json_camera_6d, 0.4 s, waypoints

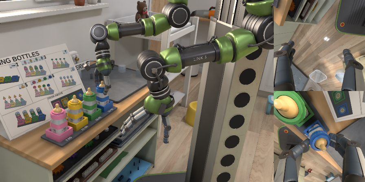R -153 -14 1177, -12 82 56, -47 -55 69, 47, tips 0 -32 145, 12 32 146, -12 32 147. L 28 140 843, -34 87 34, 92 25 29, 126, tips 0 75 145, 12 -74 147, -12 -74 147. Base. Camera 592, 5 -91 -41
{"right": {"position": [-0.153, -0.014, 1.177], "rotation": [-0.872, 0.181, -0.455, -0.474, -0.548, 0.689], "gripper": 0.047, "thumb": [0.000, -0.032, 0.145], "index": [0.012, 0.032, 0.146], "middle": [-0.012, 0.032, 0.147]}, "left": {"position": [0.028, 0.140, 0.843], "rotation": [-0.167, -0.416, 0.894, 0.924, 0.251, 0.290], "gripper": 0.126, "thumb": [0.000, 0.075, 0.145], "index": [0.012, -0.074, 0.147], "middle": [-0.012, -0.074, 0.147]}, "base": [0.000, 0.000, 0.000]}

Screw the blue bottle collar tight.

{"right": {"position": [-0.157, -0.015, 1.177], "rotation": [-0.900, -0.219, 0.377, 0.434, -0.526, 0.731], "gripper": 0.032, "thumb": [0.000, -0.019, 0.142], "index": [0.012, 0.022, 0.144], "middle": [-0.012, 0.021, 0.145]}, "left": {"position": [0.027, 0.140, 0.844], "rotation": [-0.167, -0.416, 0.894, 0.924, 0.251, 0.290], "gripper": 0.126, "thumb": [0.000, 0.075, 0.145], "index": [0.012, -0.074, 0.147], "middle": [-0.012, -0.074, 0.147]}, "base": [0.000, 0.000, 0.000]}
